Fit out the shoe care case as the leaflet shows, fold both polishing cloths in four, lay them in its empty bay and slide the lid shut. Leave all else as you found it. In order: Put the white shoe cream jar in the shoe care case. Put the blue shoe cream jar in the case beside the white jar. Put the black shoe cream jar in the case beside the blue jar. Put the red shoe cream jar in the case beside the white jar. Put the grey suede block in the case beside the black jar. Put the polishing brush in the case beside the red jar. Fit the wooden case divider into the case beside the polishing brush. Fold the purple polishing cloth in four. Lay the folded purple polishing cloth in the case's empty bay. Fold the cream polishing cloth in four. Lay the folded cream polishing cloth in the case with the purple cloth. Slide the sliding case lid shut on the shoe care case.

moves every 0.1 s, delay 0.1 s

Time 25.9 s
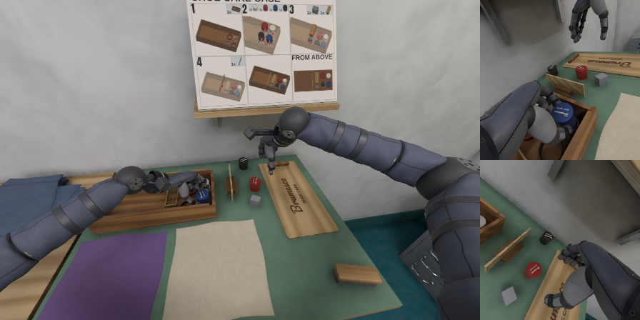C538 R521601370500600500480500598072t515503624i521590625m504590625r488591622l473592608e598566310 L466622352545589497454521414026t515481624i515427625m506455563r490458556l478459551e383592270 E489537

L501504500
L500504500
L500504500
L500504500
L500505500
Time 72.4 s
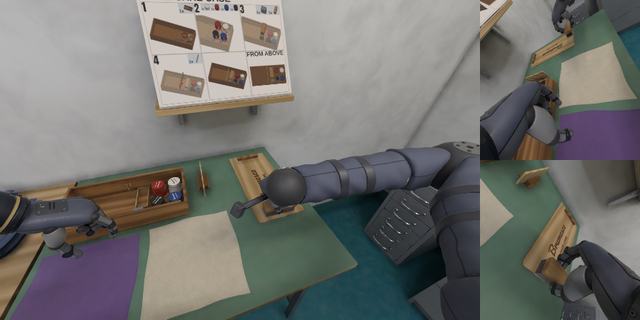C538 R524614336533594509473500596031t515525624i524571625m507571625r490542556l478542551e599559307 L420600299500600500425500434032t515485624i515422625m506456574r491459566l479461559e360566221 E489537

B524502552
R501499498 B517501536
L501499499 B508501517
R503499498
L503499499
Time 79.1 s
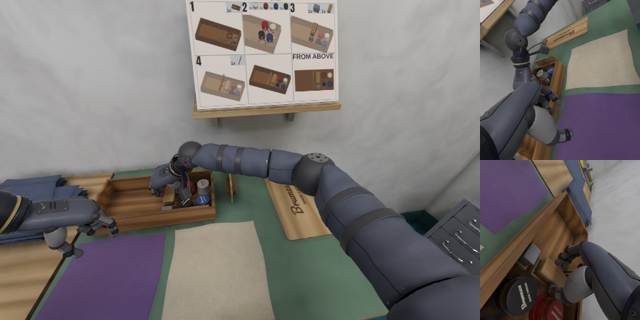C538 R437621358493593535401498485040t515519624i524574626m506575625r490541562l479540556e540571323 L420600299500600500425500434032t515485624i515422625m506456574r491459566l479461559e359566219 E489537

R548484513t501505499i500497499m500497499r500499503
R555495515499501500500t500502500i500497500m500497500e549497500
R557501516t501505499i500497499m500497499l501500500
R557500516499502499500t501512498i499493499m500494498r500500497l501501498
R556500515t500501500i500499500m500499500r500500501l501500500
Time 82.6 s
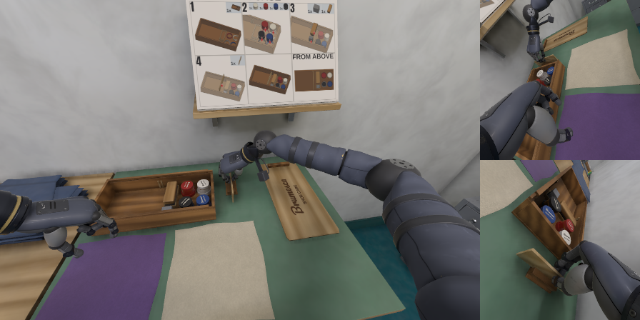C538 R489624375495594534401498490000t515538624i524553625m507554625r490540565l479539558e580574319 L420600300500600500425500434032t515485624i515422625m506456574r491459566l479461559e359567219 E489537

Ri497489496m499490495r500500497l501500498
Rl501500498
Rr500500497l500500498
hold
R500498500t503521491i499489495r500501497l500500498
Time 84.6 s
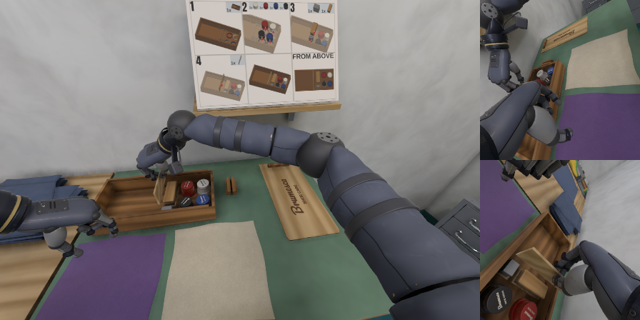C538 R433600353491594533401497483000t515539624i524553625m506554625r490542556l478541551e539560323 L420600300500600500425500434032t515485624i515422625m506456574r491459566l479461559e359566219 E489537

R483517498
R496513500
Ri496488495r500501500l500501500
R501501500
hold
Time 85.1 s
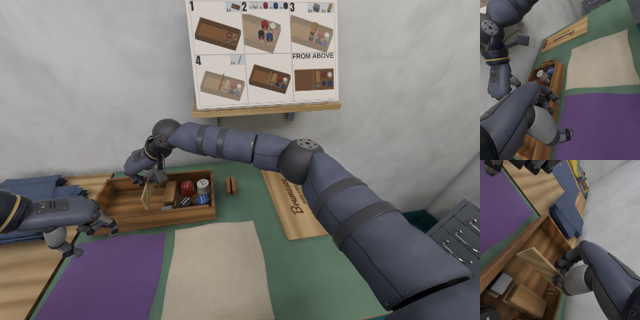C538 R426605352490594533402496483000t515539624i523553625m506554625r490543556l478542551e530563321 L420600300500600500425500434032t515485624i515422625m506456574r491459566l479461559e359566219 E489537

hold
hold
R501499501499500501500
R501500502498500502500
R501501502498500503500
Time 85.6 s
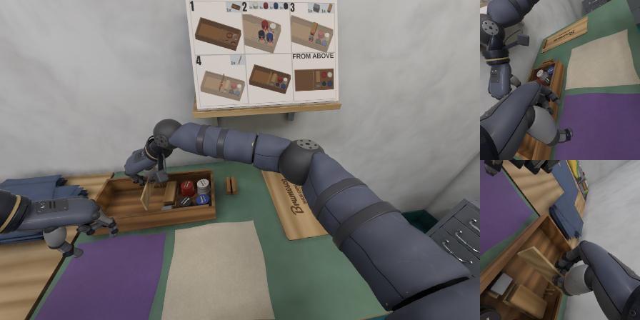C538 R426605352490594532402495483000t515539624i523553625m506554625r490543556l478542551e530563321 L420600300500600500425500434032t515485624i515422625m506456574r491459566l479461559e359566219 E489537

R501501501
R500502500
R500504499
R500505499
R500506500
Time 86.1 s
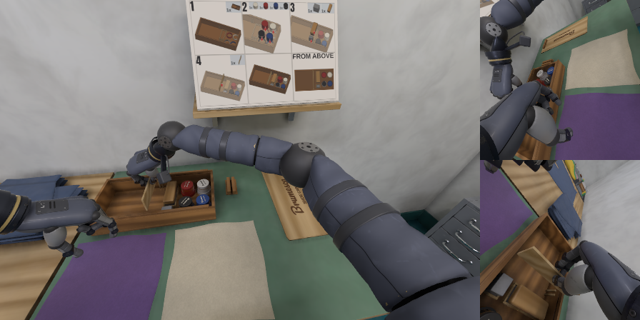C538 R426607353487594531402493483000t515539624i523553625m506554625r490543556l478542551e531565321 L420600300500600500425500434032t515485624i515422625m506456574r491459566l479461559e359566219 E489537

R500506500
R500506500
R500505500
R500505500
R500506500
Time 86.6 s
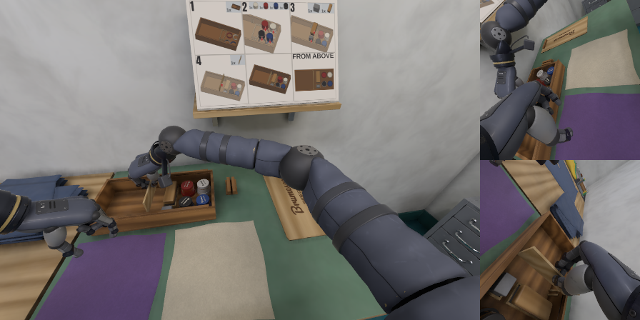C538 R426610353487594531402493483000t515539624i523553625m506554625r490543556l478542551e531567321 L420600300500600500425500434032t515485624i515422625m506456574r491459566l479461559e359566219 E489537

R500506500
R501506501
R501507501
R501507502
R500507502
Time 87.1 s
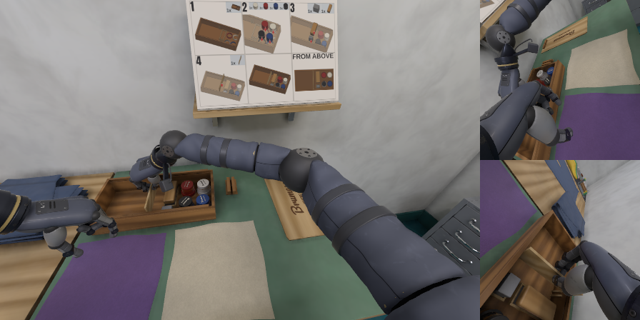C538 R426613352487594531402492482000t515539624i523553625m506553625r490543556l478542551e531568321 L420600300500600500425500434032t515485624i515422625m506456574r491459566l479461559e359567220 E489537

R500509501
R500501501500500500500
R500500501499500499500
hold
hold
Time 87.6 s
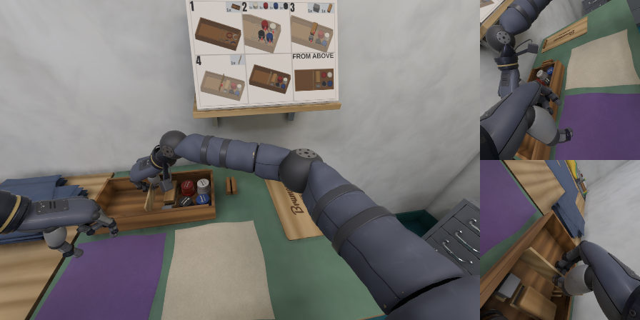C538 R426613352487594531402493483000t515539624i523553625m506554625r490543556l478542551e531569321 L420600300500600500425500434032t515485624i515422625m506456574r491459566l479461559e359566219 E489537

hold
hold
R501499500
R501492500
R500482500
R500476500
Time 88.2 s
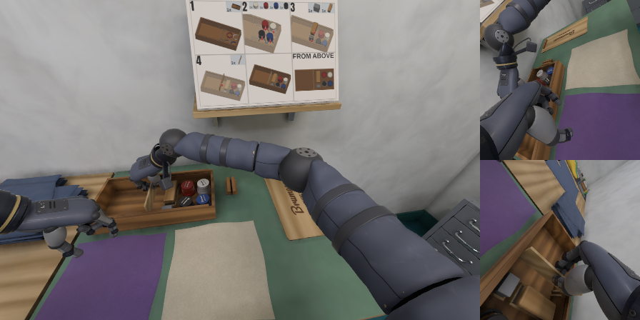C538 R426611353488594531402493483000t515539624i523553625m506554625r490543556l478542551e531568321 L420600299500600500425500434032t515485624i515422625m506456574r491459566l479461559e359566219 E489537

R500478500t502520492i498487494m500491495
R500486500
hold
hold
hold
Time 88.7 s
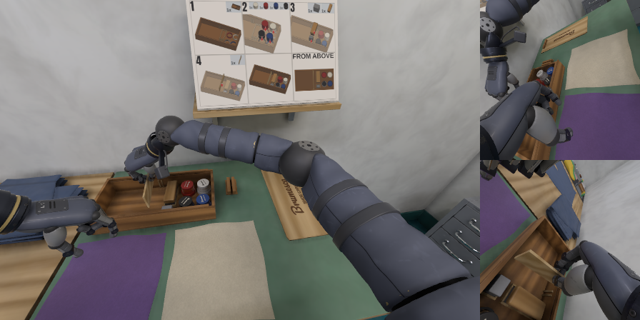C538 R426603353488594531402493483000t514539624i524552625m507554625r490543556l478542551e531564321 L420600300500600500425500434032t515485624i515422625m506456574r491459566l479461559e359566219 E489537

R500501500499501500500
R500503501498502500500
R500505502497504500500
R500506502497505501500
R499506501497504501500
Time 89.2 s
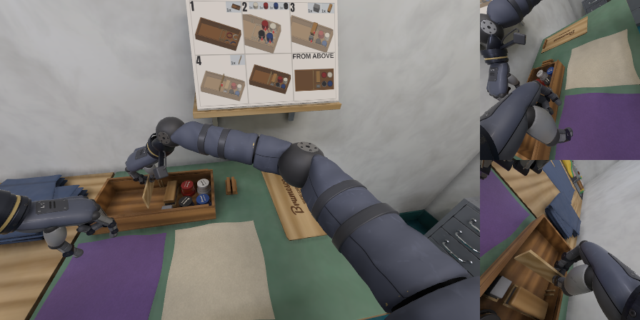C538 R426605353489595528401492487000t514539624i524552625m507554625r490543556l478542551e530565321 L420600300500600500425500434032t515485624i515422625m506456574r491459566l479461559e359566219 E489537

R500504501498503500500
R500502500
R500503500t503521491i497489495
R500504500
R501505500
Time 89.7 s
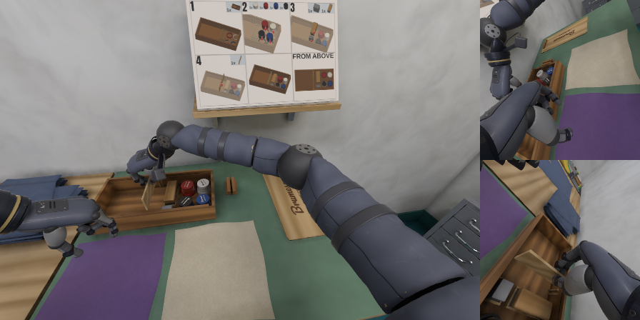C538 R426607353489596526401492491000t515539624i523552625m507554625r490543556l478542551e530566321 L420600300500600500425500434032t515485624i515422625m506456574r491459566l479461559e359566219 E489537

R501506500
R500506500
R500506500
R500505500
R500505500
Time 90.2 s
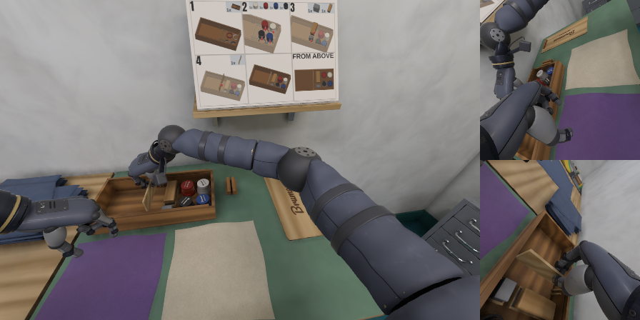C538 R426610353489596526401492491000t515539624i523553625m507554625r490543556l478542551e530568321 L420600300500600500425500434032t515485624i515422625m506456574r491459566l479461559e359566219 E489537

R500505500e500499500
R500506500t504520492m498490495
R501505500
R501506500
R500505500
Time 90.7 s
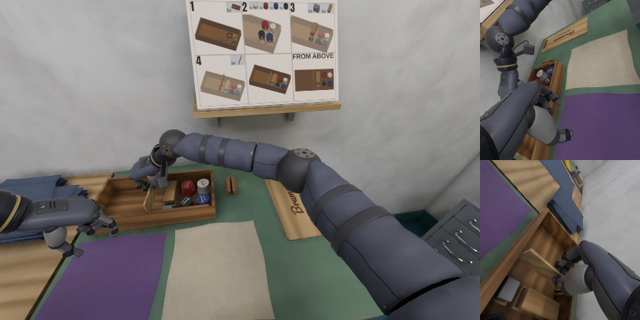C538 R426613353489596526401492491000t515539624i523553625m506554625r490543556l478542551e530568321 L420600300500600500425500434032t515485624i515422625m506456574r491459566l479461559e359566219 E489537

R500506500
R500507501
R500507502
R501509502
R500500501
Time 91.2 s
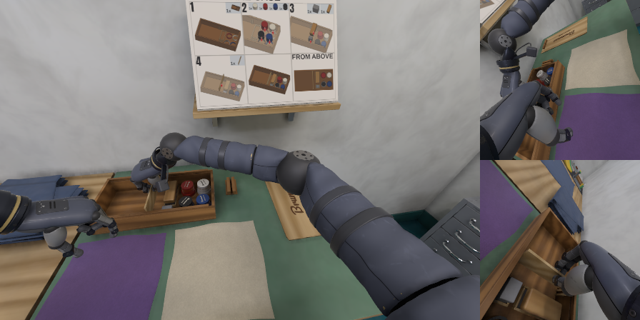C538 R425615353489596527401491490000t515539624i523553625m506554625r490543556l478542551e530570321 L420600300500600500425500434032t515485624i515422625m506456574r491459566l479461559e359567220 E489537

hold
hold
R501501501
hold
hold
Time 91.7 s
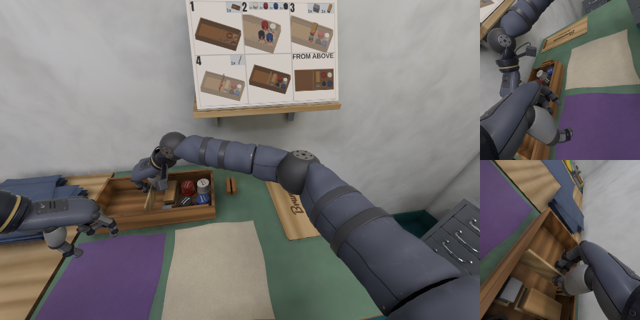C538 R426615353489596526401492491000t515539624i523553625m505554625r490543556l478542551e530570321 L420600300500600500425500434032t515485624i515422625m506456574r491459566l479461559e359567220 E489537

L489502509
L476505519500499500500
R500501501 L465508529500498500500
L460510536500498500500
L460510542500498500500
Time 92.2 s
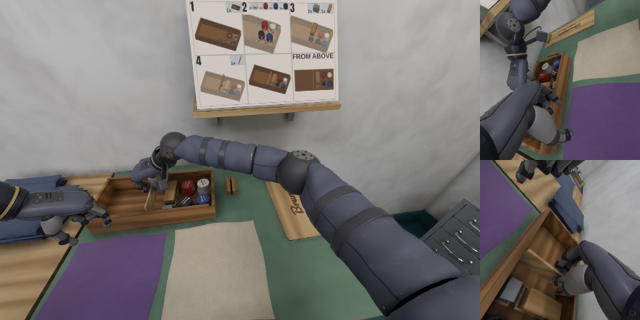C538 R426615353489596526401491491000t515539624i523553625m505554625r490543556l478542551e530570321 L409602309501600500426501433032t515485624i515422625m506456574r491459566l479461559e359568222 E489537

L465509545500498501500
L473508545
L481507545500499501500
L487506545e511505540
L491506546
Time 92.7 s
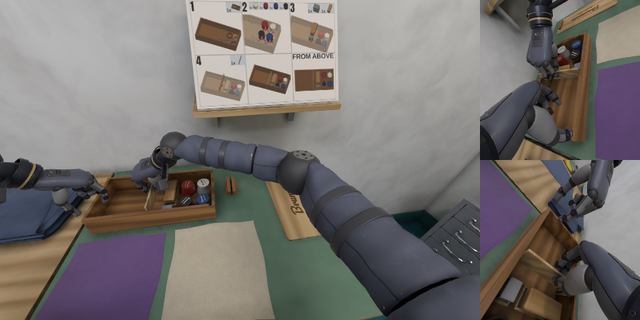C538 R426615353489596526401492491000t515539624i523553625m505554625r490543556l478542551e530570321 L394607332501600499428500431032t515485624i515422625m506456574r491459566l479461559e363574239 E489537

L494505547
L496506547
L497505543
L498505535
L499502521
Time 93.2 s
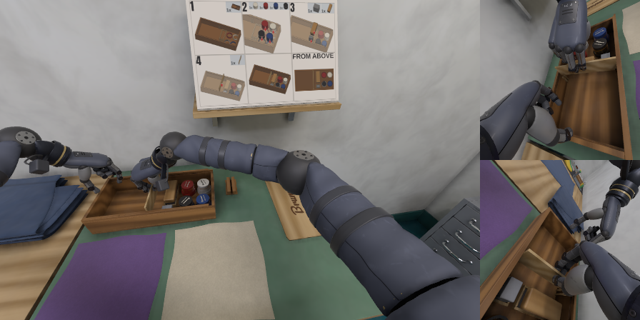C538 R426615353489596526401491491000t515539624i523553625m505554625r490543556l478542551e530570321 L391610355500600499427500431032t515485624i515422625m506456574r491459566l479461559e372576262 E489537

hold
hold
hold
hold
R501500500500499502500
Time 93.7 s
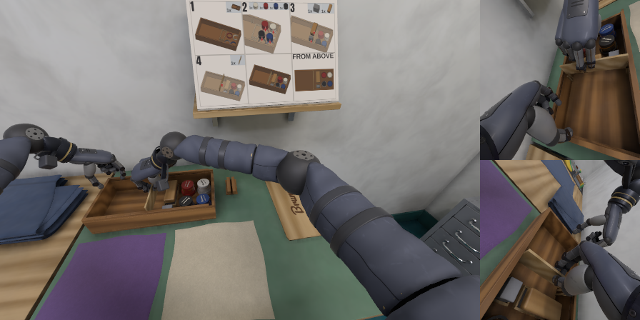C538 R426615353489596526401492491000t515539624i523553625m505554625r490543556l478542551e530570321 L391611359500600500428500431032t515485624i515422625m506456574r491459566l479461559e376576267 E489537

R501500500500498503500
R501500500499498502500
R500500500498499500500
R499501500498500500500
R499502501498500500500
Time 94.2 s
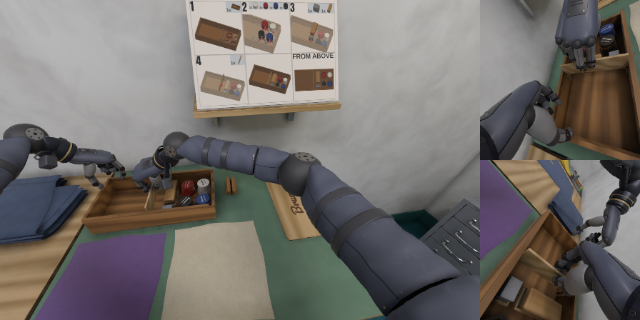C538 R426615353487596525401489489000t515539624i523553625m505554625r490543556l478542551e531571321 L391611359500600500428500431032t515485624i515422625m506456574r491459566l479461559e376576267 E489537

R500503501497500500500
R500505501497500499500
R500506502497500499500
R500508502
R501510501
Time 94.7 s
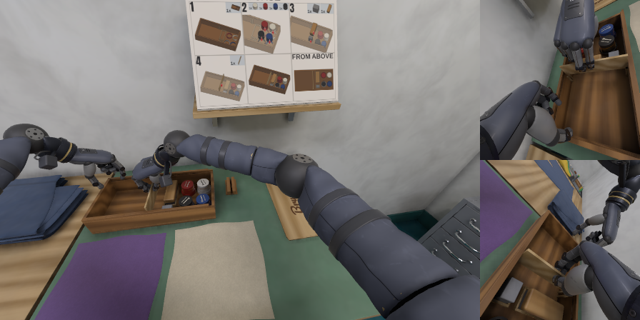C538 R425615354487597521401489489000t514539624i523553625m505554625r490543556l478542551e529572321 L391610359500600500428500431032t515485624i515422625m506456574r491459566l479461559e375576267 E489537

R500500501500500500500
R500500501
hold
hold
hold
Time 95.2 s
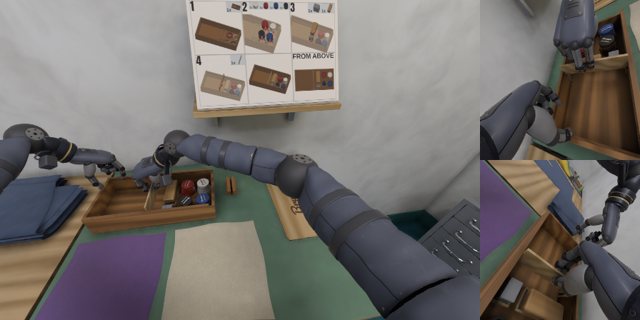C538 R426615354487597521401489489000t515539624i523553625m505554625r490543556l478542551e529572320 L391611359500600500428500431032t515485624i515422625m506456574r491459566l479461559e376576267 E489537

hold
R501499500499500499500
R501498500
R500496500
R500494500
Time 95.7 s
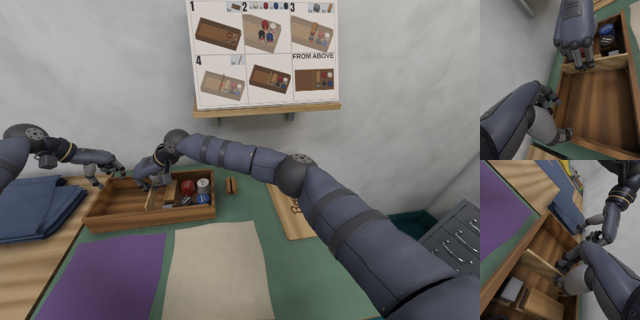C538 R426615354488597520401490489000t515539624i523553625m505554625r490543556l478542551e529572320 L391611359500600500428500431032t515485624i515422625m506456574r491459566l479461559e376576267 E489537

R500494500
R500495500
hold
hold
hold
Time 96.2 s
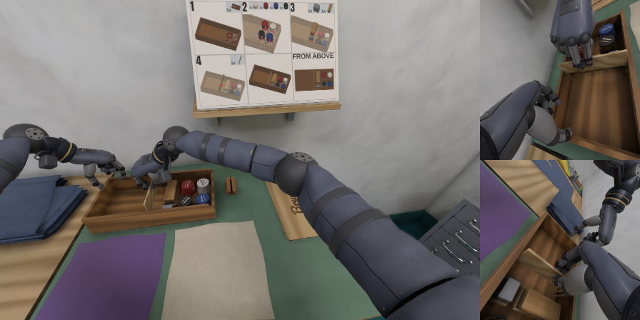C538 R426612354488597520401490489000t515539624i523553625m505554625r490543556l478542551e529571320 L391611359500600500428500431032t515485624i515422625m506456574r491459566l479461559e376576267 E489537

R500500500498499501500
R500500500497498501500e500499499
R500501501498498501500
R500500500
hold
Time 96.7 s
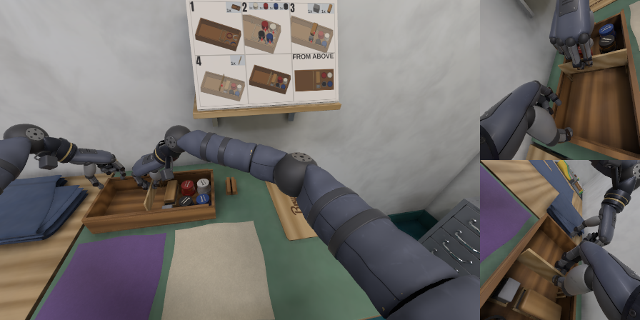C538 R426613354486598517402488487000t515539624i523553625m505554625r490543556l478542551e528571320 L391611359500600500428500431032t515485624i515422625m506456574r491459566l479461559e376576267 E489537

Rt503520492i498487494
hold
hold
R500500500
R500501501500500499500
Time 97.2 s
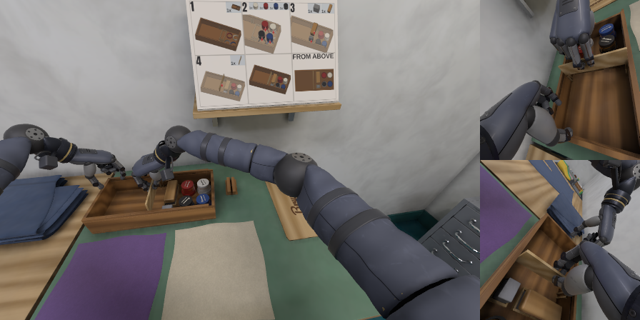C538 R426613354486598517402488487000t515538624i526552625m505554625r490543556l478542551e528571320 L391611359500600500428500431032t515485624i515422625m506456574r491459566l479461559e376576267 E489537

R500502501
R500503501500500499500
R501505501
R501505500
R501507500
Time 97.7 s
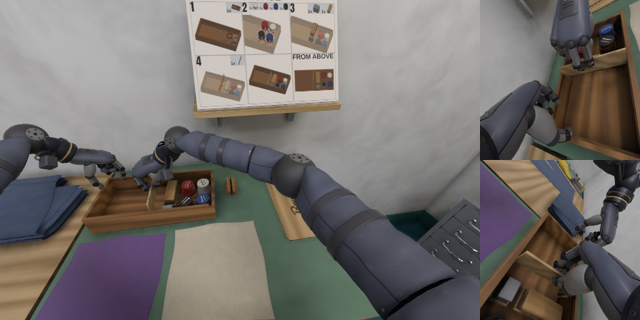C538 R425614354487598517401489487000t515538624i526552625m506554625r490543556l478542551e527571320 L391611359500600500428500431032t515485624i515422625m506456574r491459566l479461559e376576267 E489537

R501510500
R500500501500500500500
hold
R500501501
hold
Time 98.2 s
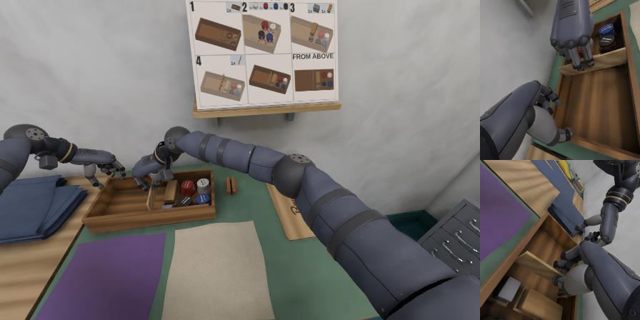C538 R425614354487598517401489487000t514538624i526551624m505554625r490543556l478542551e528571320 L391611359500600500428500431032t515485624i515422625m506456574r491459566l479461559e376576267 E489537

hold
hold
R500499500499500499500t505521492
R500498500i495488495e498494500
R499498499500503498500e500488500
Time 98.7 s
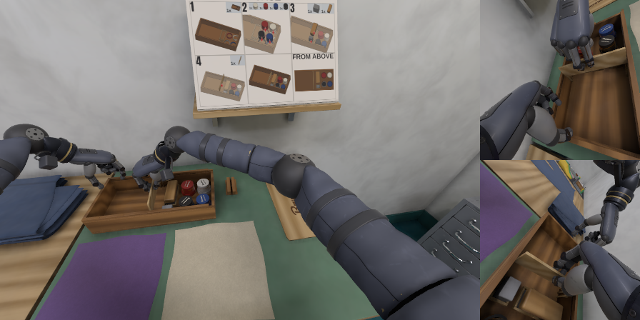C538 R426614354487598516401489487000t515538624i526551624m505554625r490543556l478542551e527571320 L391611359500600500428500431032t515485624i515422625m506456574r491459566l479461559e376576267 E489537

R499498499501505497500e499487500
R500499499501505498500
R500499500501504499500
hold
R500499500500501500500
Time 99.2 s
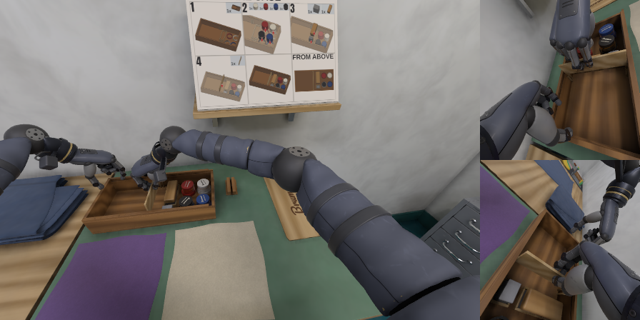C538 R426613354492598518400493494000t515538624i525552625m505554625r490543556l478542551e527567320 L391611359500600500428500431032t515485624i515422625m506456574r491459566l479461559e376576267 E489537

R500500499
Rt505522491i495487494
hold
R501500500500499500500
R500500500500498500500i500488494
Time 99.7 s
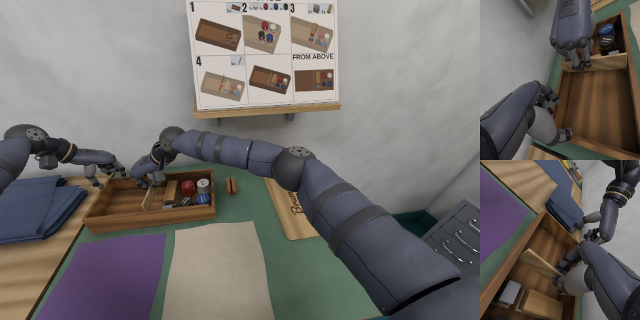C538 R425613354492598518400493495000t515538624i520553625m505553625r490543556l478542551e527567320 L391611359500600500428500431032t515485624i515422625m506456574r491459566l479461559e376576267 E489537

R500500500
hold
Rt503522491i497487494m500492496
hold
hold
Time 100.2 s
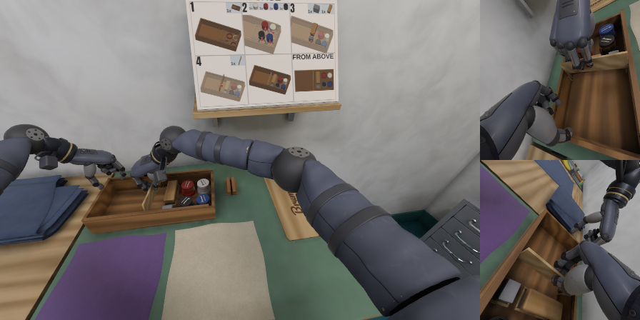C538 R425614354491598518401493493000t516538624i525552625m506553625r490543556l478542551e527567320 L391611359500600500428500431032t515485624i515422625m506456574r491459566l479461559e376576267 E489537

hold
R499499499500497497500
R498498499501495494500
R498498500501494495500
R500500500501495498500
R502500500500497500500
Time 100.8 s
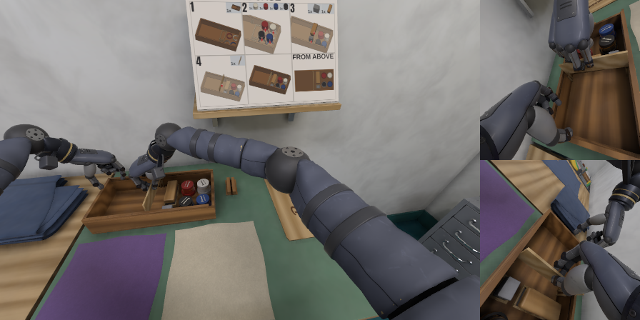C538 R425613354496598519401498487000t516538624i525552625m506553625r490543556l478542551e523566319 L391611359500600500428500431032t515485624i515422625m506456574r491459566l479461559e376576267 E489537

R502500500
hold
hold
hold
hold
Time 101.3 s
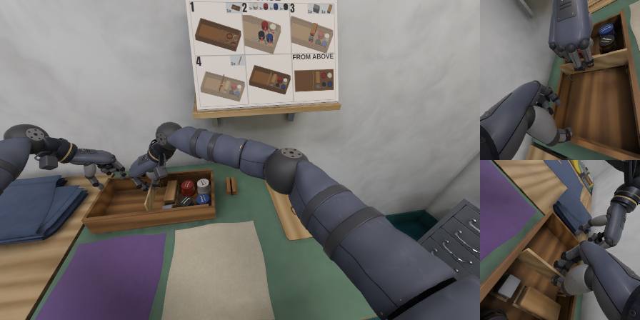C538 R425613354495598519401498485000t516538624i525552625m506553625r490543556l478542551e522567319 L391611359500600500428500431032t515485624i515422625m506456574r491459566l479461559e376576267 E489537

R500500501501501499500t501522491i495486494m500493497
R500501501
R500502500
R500504500i497488494m499493496
R500506500
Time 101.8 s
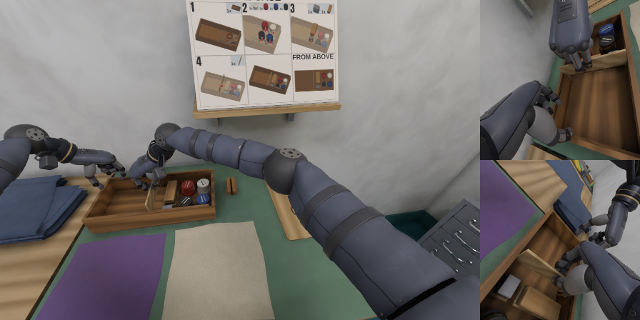C538 R425614354496598520401499486000t515538624i522552625m507553625r490543556l478542551e522567318 L391611359500600500428500431032t515485624i515422625m506456574r491459566l479461559e376576267 E489537

R501507500
R500507500
R500507501
R501509501i499488495
R500500501
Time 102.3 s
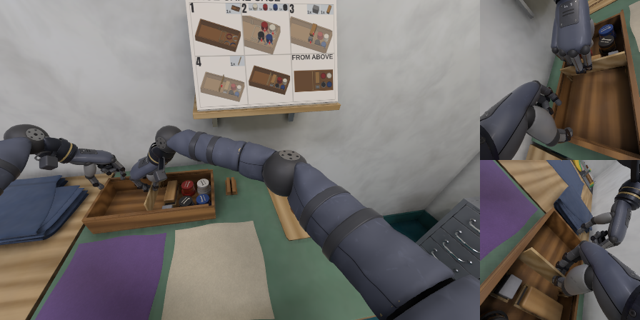C538 R425616355496598520401499486000t514538624i521552625m507553625r490543556l478542551e522568319 L391611359500600500428500431032t515485624i515422625m506456574r491459566l479461559e375576268 E489537

hold
hold
hold
hold
hold
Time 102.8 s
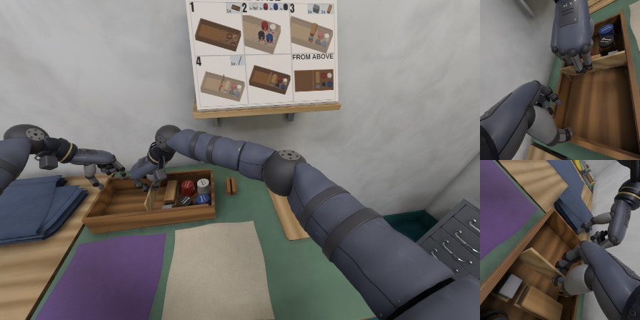C538 R425615355496598520401499486000t515538624i522553625m507554625r490543556l478542551e522568318 L391611359500600500428500431032t515485624i515422625m506456574r491459566l479461559e376576267 E489537

R501499500501500501500
R501498499502500502500
R501498500502501502500
R500498500501501502500
hold
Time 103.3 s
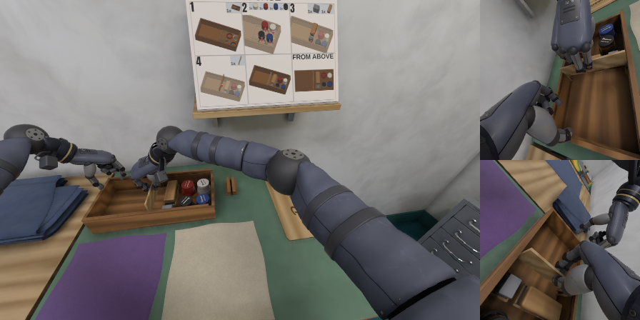C538 R425615355494597522401497487000t515538624i522553625m507554625r490543556l478542551e524568319 L391611359500600500428500431032t515485624i515422625m506456574r491459566l479461559e376576267 E489537

R500500500500501501500
hold
R501500500500500500500
hold
hold
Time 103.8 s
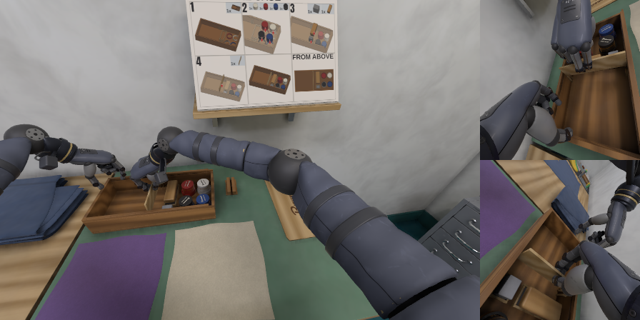C538 R425615355494597522401496487000t515538624i522553625m507554625r490543556l478542551e525568319 L391611359500600500428500431032t515485624i515422625m506456574r491459566l479461559e376576267 E489537

hold
hold
R500500500501501501500
R500502499
R501503499501500501500
R501504500501500501500
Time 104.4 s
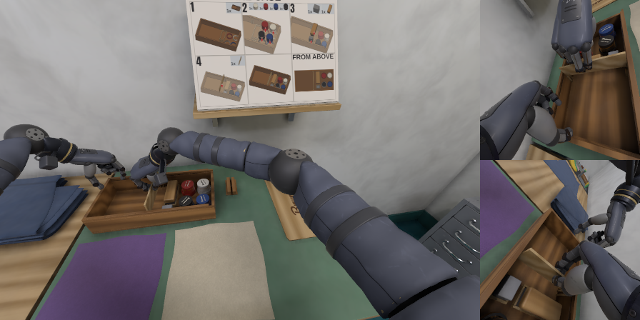C538 R425615354493597523401496488000t515538624i522553625m507554625r490543556l478542551e525568320 L391611359500600500428500431032t515485624i515422625m506456574r491459566l479461559e376576267 E489537

R501505500
R500505499500500501500i499489495m499491496
R500505500500500501500
R501505500500500501500
R501506500
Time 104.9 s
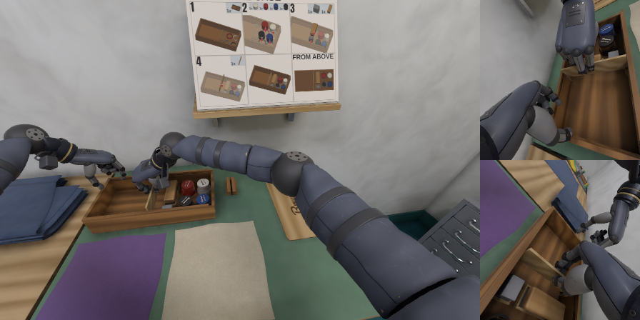C538 R425618354491597523401494488000t515538624i523552625m507554625r490543556l478542551e527570320 L391611359500600500428500431032t515485624i515422625m506456574r491459566l479461559e376576267 E489537

R500506500
R500506500
R500505500
R500505500
R500506499
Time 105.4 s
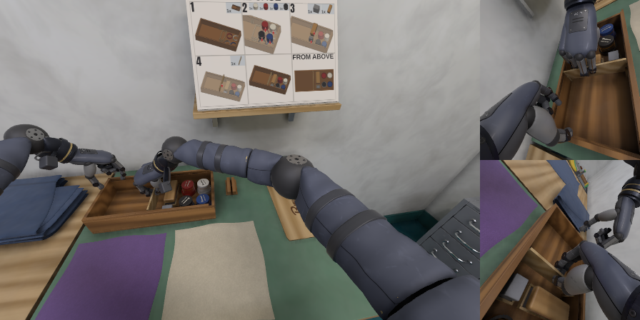C538 R425621354491597523401494488000t515538624i523552625m507553625r490543556l478542551e527572320 L391611359500600500428500431032t515485624i515422625m506456574r491459566l479461559e376576267 E489537

R500506499
R500505500
R500504500
R500504500
R500503500
